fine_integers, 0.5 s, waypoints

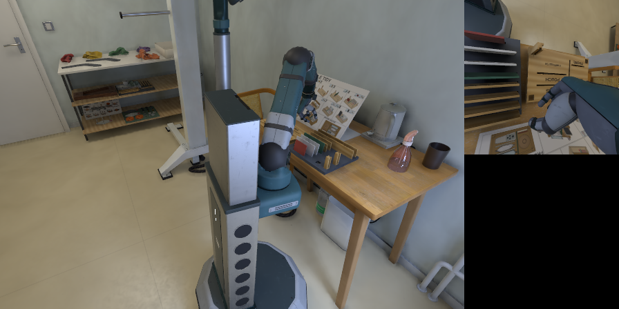R 489 395 868, 62 -21 -76, -58 53 -62, 17, tips 16 25 124, 15 69 125, 7 44 74. Base. Camera -300 -651 1475, 26 79 -56, 95 -32 -2
48906,39534,86794,-11329,22887,-6709,1663,1550,2472,12411,1533,6897,12531,652,4374,7427,0,0,0

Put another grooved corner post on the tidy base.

45581,22478,86387,-19543,21558,-6646,1641,1553,2480,12412,1522,6863,12527,648,4391,7436,7,-1,-2
